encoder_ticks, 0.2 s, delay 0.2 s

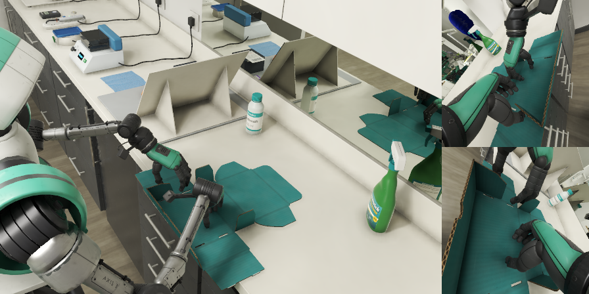R joints 31 21 -38 94 44 -68 -25, 496 -32 18, 10 -5 -99, 49 87 1, 44, tips 15 18 124, 21 76 125, 4 76 125, -12 77 122, -28 79 109. L joints 22 40 -33 117 49 -62 -3, 444 87 71, 10 -9 -99, -68 72 -13, 47, tips 14 -15 124, 21 -78 125, 4 -78 125, -12 -78 122, -28 -80 109. Torso joints 361. Base. Camera -33 -843 956, 47 67 -58, 84 -54 5
2402,2291,1611,3121,2547,1280,1768,44,15,18,124,21,76,125,4,76,125,-12,77,122,-28,79,109,2294,2504,1675,3381,2600,1338,2012,47,14,-15,124,21,-78,125,4,-78,125,-12,-78,122,-28,-80,109,361,0,0,2048

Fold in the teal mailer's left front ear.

2396,2289,1606,3106,2548,1291,1757,50,15,14,125,23,82,127,4,76,125,-12,77,122,-28,79,109,2318,2466,1613,3363,2623,1327,1945,45,16,-18,125,21,-78,125,4,-78,125,-12,-78,122,-28,-80,109,360,0,0,2048
